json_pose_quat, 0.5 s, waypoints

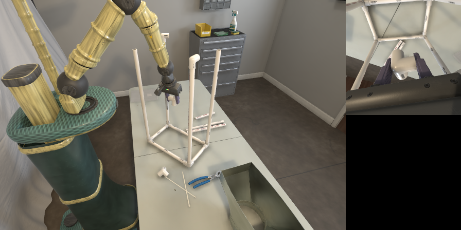R 495 84 364, 18 20 -96, -74 67 0, 46. Camera 318 -742 919, 16 77 -61, 97 -22 -3
{"arm": {"position": [0.495, 0.084, 0.364], "rotation": [0.124, -0.400, 0.906, 0.055], "gripper": 0.046}}

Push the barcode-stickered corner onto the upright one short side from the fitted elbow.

{"arm": {"position": [0.505, 0.080, 0.530], "rotation": [0.135, -0.176, 0.975, 0.022], "gripper": 0.036}}
